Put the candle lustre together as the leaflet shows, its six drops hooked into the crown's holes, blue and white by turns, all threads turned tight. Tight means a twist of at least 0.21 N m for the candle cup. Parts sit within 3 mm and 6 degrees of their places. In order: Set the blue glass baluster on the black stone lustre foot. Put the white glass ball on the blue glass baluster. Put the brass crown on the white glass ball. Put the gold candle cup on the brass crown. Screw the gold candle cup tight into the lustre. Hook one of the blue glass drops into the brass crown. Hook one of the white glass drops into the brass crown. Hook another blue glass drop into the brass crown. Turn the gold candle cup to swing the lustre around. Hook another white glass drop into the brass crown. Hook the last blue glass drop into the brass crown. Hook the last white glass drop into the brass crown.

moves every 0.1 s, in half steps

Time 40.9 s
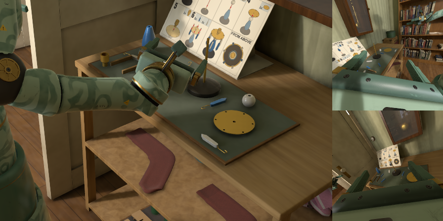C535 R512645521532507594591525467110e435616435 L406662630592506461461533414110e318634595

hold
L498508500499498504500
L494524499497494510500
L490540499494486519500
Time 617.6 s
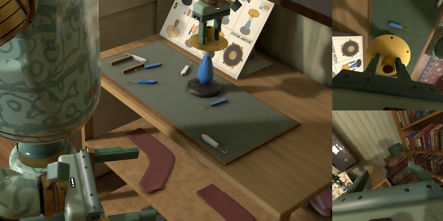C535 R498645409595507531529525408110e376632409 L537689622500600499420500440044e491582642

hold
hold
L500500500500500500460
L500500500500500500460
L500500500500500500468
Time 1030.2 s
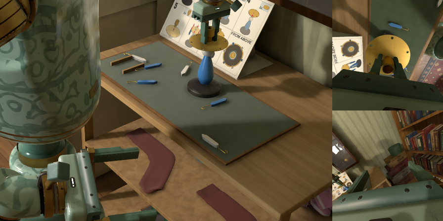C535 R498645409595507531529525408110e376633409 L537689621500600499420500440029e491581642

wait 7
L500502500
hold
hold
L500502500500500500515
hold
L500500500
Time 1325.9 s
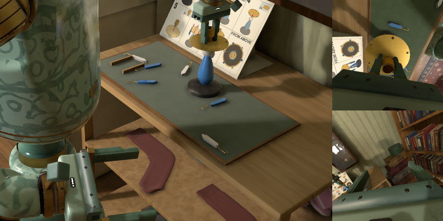C535 R498645409595507531529525408110e376632409 L537689621500600499420500440029e492581642

L498502500500500500515
hold
L500500500
hold
L500500500500500500460
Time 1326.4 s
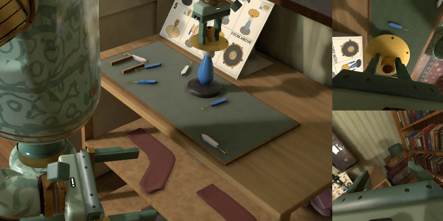C535 R498645409595507531529525408110e376632409 L537689621500600499420500440044e492581642

L500500500500500500460
L500500500500500500461
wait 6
L500502500
hold
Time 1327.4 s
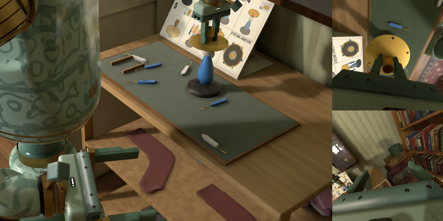C535 R498645409595507531529525408110e376632409 L537689621500600499420500440029e492581642

hold
L500502500500500500515
hold
hold
L500500502
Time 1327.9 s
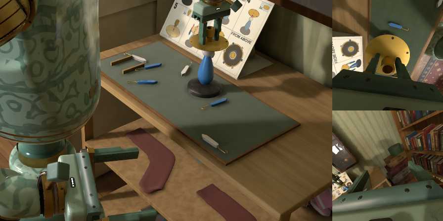C535 R498645409595507531529525408110e376632409 L537689621500600499420500440044e492581642

L500500502500500498460
L500500500500500498460
L498500500498500500461
hold
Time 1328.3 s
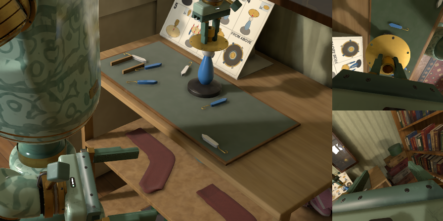C535 R498645409595507531529525408110e376632409 L537689621500600499420500440029e491581642

hold
hold
L500500500500500500500
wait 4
L500502500
hold
hold
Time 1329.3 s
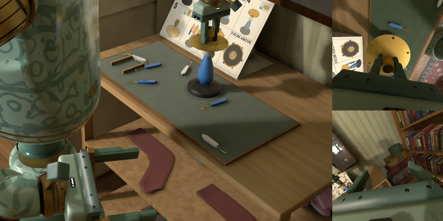C535 R498645409595507531529525408110e376632409 L537689621501600499420500440029e491581642

L498502500500500500515
hold
hold
L500500500
L500500500500500500460
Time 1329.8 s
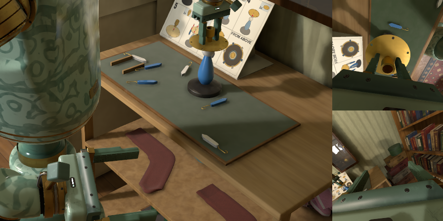C535 R498645409595507531529525408110e376632409 L537689621500600499420500440044e491581642

L500500500500500500460
L500500500500500500467
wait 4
L498502500
hold
hold
L500502500500500500515
hold
L498500500
hold
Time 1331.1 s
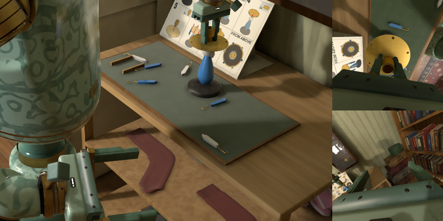C535 R498645409595507531529525408110e376632409 L537689621501600499420500440029e491581642

hold
hold
hold
hold
L500500500500500500460
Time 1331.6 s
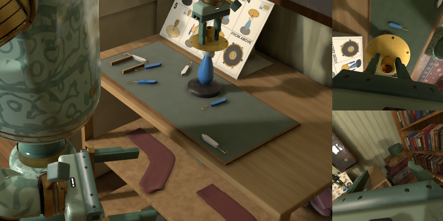C535 R498645409595507531529525408110e376632409 L537689621500600499420500440044e491581642

L500500500500500500460
L500500502500500500460
L500500500500500500490
L500500500500500500490
L500500500500500500490
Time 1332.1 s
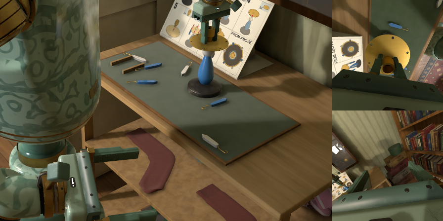C535 R498645409595507531529525408110e376632409 L537689621500600499420500440029e491581642

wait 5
L500502500
hold
hold
L500502500500500500515
hold
hold
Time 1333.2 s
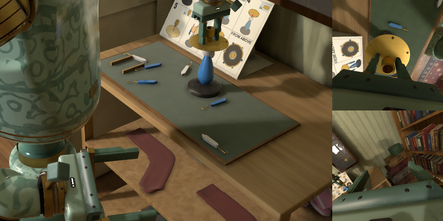C535 R498645409595507531529525408110e376632409 L537689621500600499420500440044e491581642

hold
L500500500500500500460
L500500500500500500460
L500500500500500500471
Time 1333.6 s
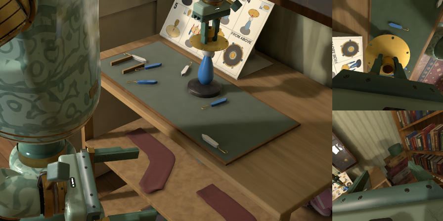C535 R498645409595507531529525408110e376632409 L537689621500600499420500440029e492581642

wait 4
L500502500
hold
hold
L500502500500500500515
hold
L498500500
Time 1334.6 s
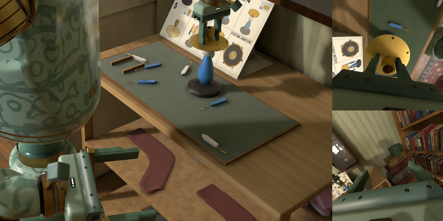C535 R498645409595507531529525408110e376632409 L537689621500600499420500440044e492581642

hold
hold
hold
L500500500500500500460
L500500500500500500460
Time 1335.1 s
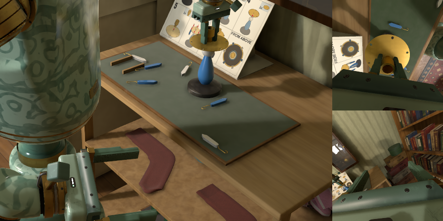C535 R498645409595507531529525408110e376632409 L537689621500600499420500440029e492581642

L500500502500500500471
hold
hold
hold
hold
L500502500
hold
hold
L500502500500500500515
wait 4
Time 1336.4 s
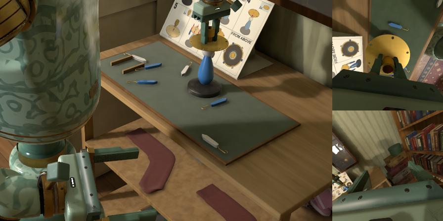C535 R498645409595507531529525408110e376632409 L537689621500600499420499440030e492581642

L500500500
hold
hold
L500500500500500500460
L500500500500500500460
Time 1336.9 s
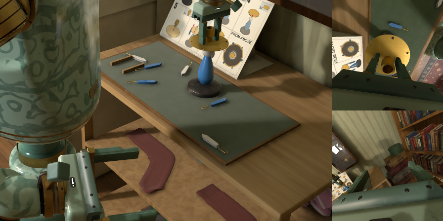C535 R498645409595507531529525408110e376632409 L537689621500600499420500440036e492581642

L498500500500500500465
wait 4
L500502500
hold
hold
hold
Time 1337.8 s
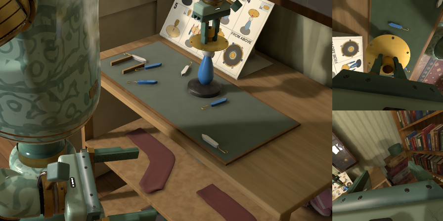C535 R498645409595507531529525408110e376632409 L537689621500600499420500440029e492581642

L498502500500500500515
hold
hold
L500500502
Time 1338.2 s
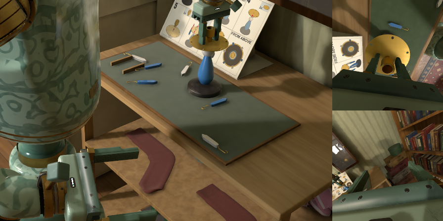C535 R498645409595507531529525408110e376632409 L537689621500600499420500440044e492581642

L500500502500500500460
L500500500500500500460
L500500500500500500467
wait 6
L500502500
hold
hold
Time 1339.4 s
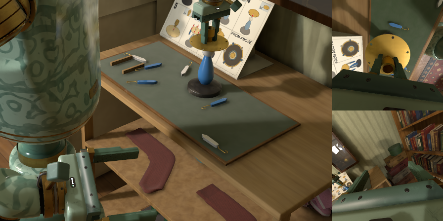C535 R498645409595507531529525408110e376632409 L537689622500600499420500440029e492581642

L500502500498500500515
L500500500
hold
hold
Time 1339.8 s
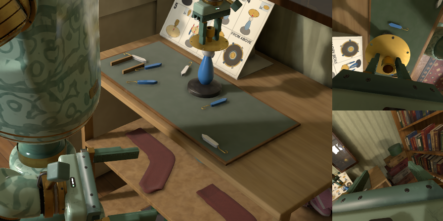C535 R498645409595507531529525408110e376632409 L537689621500600499420499440044e491581642

L500500500500500500460
L500500500500500500460
L498500500500500500468
L500500500
hold
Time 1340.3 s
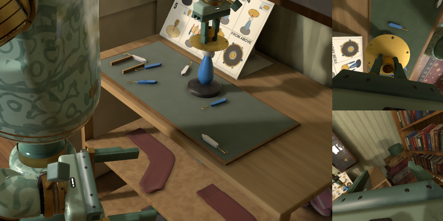C535 R498645409595507531529525408110e376632409 L537689621500600499420499440029e491581642

hold
hold
L500502500
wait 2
L500502500500500500515
hold
L500500500
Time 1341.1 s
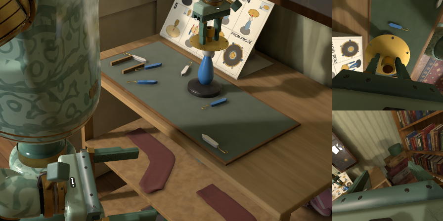C535 R498645409595507531529525408110e376632409 L537689621500600499420499440044e492581642

hold
L500500500500500500460
L500500500500500500460
L498500500500500500465
